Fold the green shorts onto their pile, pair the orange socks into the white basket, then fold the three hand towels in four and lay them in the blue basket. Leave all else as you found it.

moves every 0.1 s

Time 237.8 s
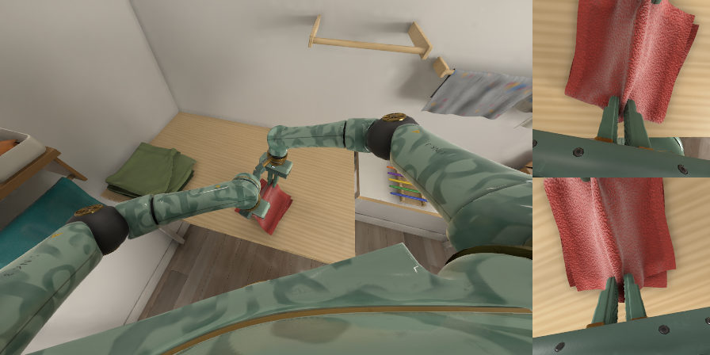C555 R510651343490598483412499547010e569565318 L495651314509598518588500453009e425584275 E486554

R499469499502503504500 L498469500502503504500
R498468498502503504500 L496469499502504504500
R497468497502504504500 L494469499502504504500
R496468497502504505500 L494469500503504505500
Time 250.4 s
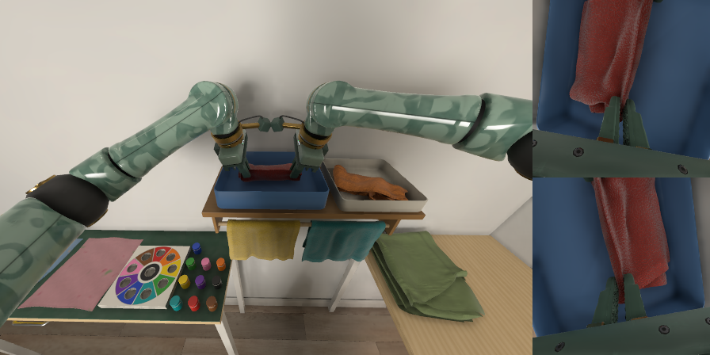C535 R523574353480593531501469595010e593525296 L490574353521593530498531405007e423552302 E500534

R500511488495500499500 L499510488496499501500
R500509490496500500500 L500508490496500500500
R501506492497500500500 L500507491
R501505493498500500500 L500505493498500500500
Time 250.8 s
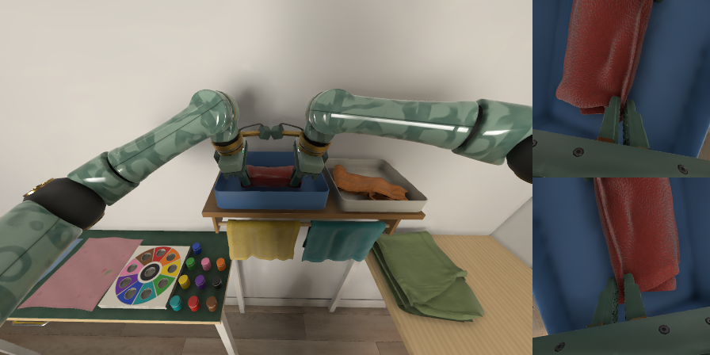C535 R523578349480595525501474597010e594526296 L490578349520594526499527404007e422553301 E500534

R500504494 L499504495498500500500
L499502497
hold
hold
R500497500 L499498500
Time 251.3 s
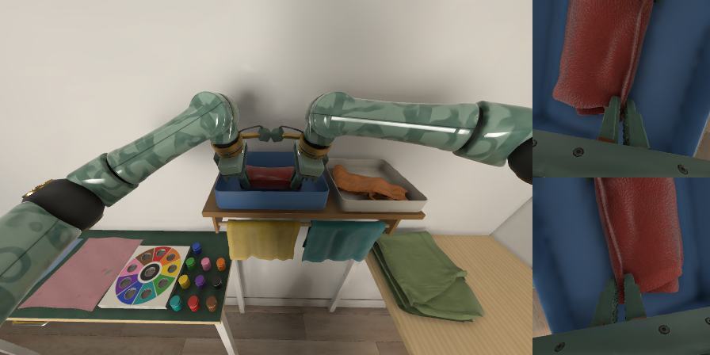C535 R523579348480595525501475597010e594526296 L490578348521595525499526403007e421554301 E500534

R500495501501500500500 L499495501501500500500
R501492501502500500500 L500493501502500500500
R501490501503500500500 L500490502503500500500
R501488502504500499500 L500487502504500501500
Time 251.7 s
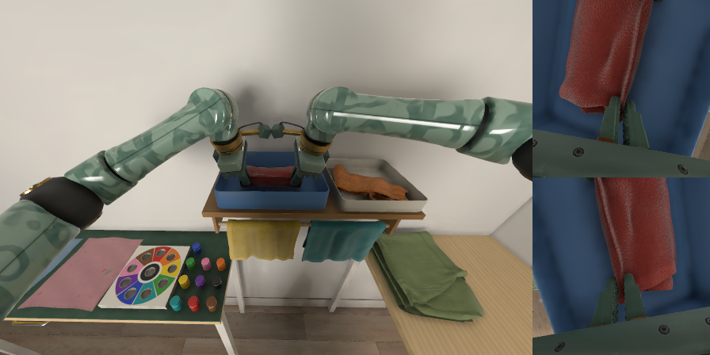C535 R523576349480594528501472596010e595525295 L490576349521594527499528404007e421553301 E500534

R500486503505500499500 L499485502505500501500
R500484503506500500500 L499485503506500500500
R500484503506500500500 L499484504506500500500
R501484503506500500500 L500484504506500500500
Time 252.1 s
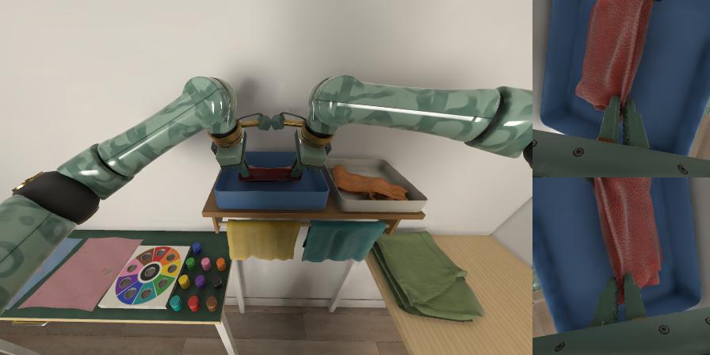C535 R523569350480591535501464593010e595522294 L490570351520591535498536407007e421550301 E500534

R501485503506500500500 L500484504506500500500
R500486504506501500500 L500486503506500500500
R500487504506501500500 L500487503506499500500
R500488503506500500500 L499488504506499500500e500500500
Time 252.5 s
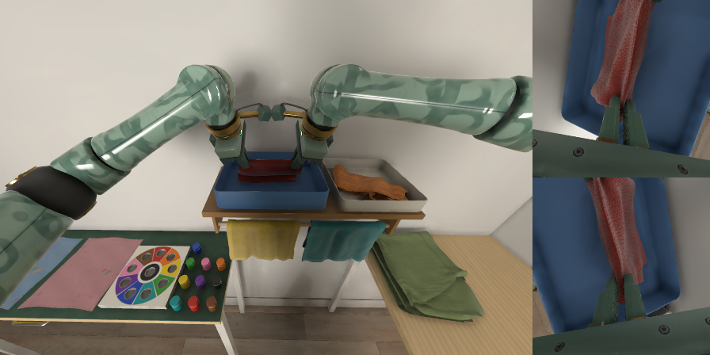C535 R523563352480588543502456590010e596520293 L490564353520588543499544410007e421547301 E500534

R501489503506500500500 L500489504506500500500e500501500
R501490504506500500500 L500490504507500500500e500502500
R500490503506500499500 L500490503507500500500
R500491503507500499500 L499491503506500500500
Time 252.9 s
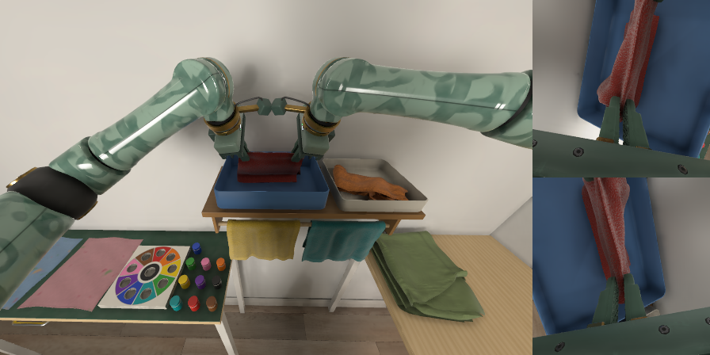C535 R523559354481584551501448586010e596519292 L490559354521584551499552415007e421548301 E500534

R500491503507500500500 L499491503506500500500
R500491503506500500500 L500491504506500500500
R501491503506500500500 L500491504506500500500
R500491504506500500500 L499491503507500500500
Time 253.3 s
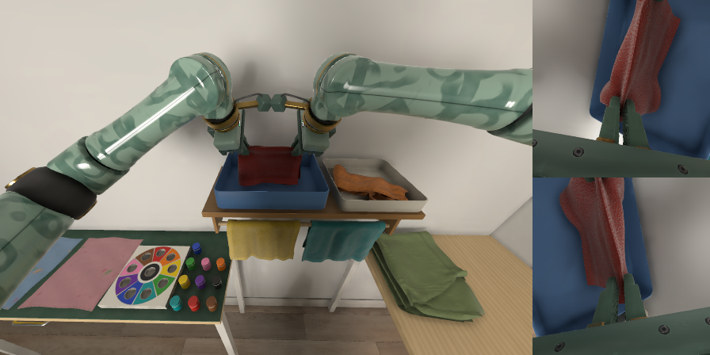C535 R523556356481579559501440580009e597518291 L490556356521579558499559419007e420548301 E500534

R500492504506500500500 L499492503507500500500
R500492503506500500500 L500492503506500500500
R501492503506500500500 L500492504506500500500
R501492503506500500500 L500492504507499500500
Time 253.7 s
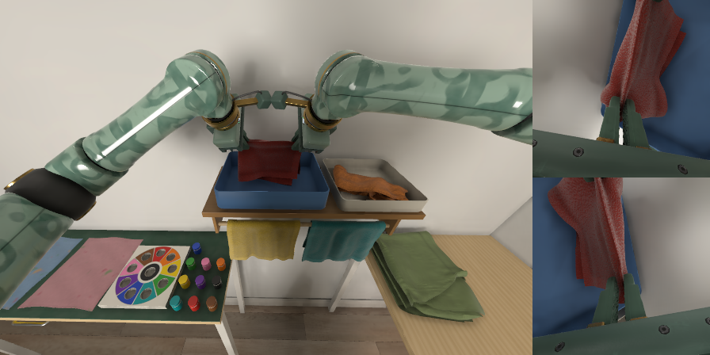C535 R523553357481574565501434575009e598518291 L490552358521574564499565424007e420548301 E500534

R500493503506500500500e501497498 L499494503506499500500
R500493503506500500500 L499494503506500500500
R500494503506500500500 L500494503507500500500
R500495503506500500500 L500494503507500500500
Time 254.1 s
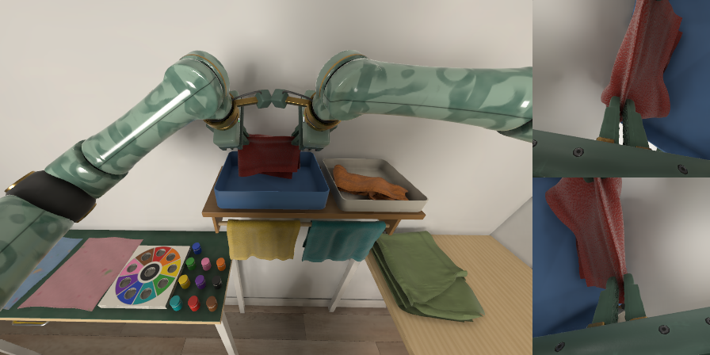C535 R523549359480567572501427568009e599517290 L490550360521567571499573432006e420550301 E500534

R501495503506500500500 L500495504506500500500
R501496503506500500500 L499495504506500500500
R500496503505500499500 L499496503506500500500
R500497502504500499500 L499498502505500500500
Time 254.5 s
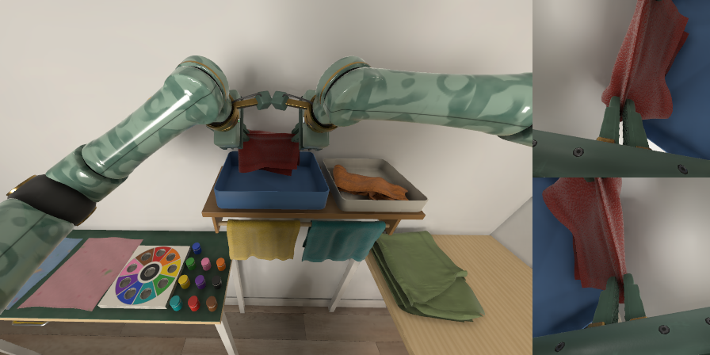C535 R523548361481561577501422562009e599518290 L490548361521561577499579438006e419551301 E500534

R500498501504501500500 L499499501504500500500
R501499501503501500500 L500498501
R501499501502500500500 L500498501502499500500
hold
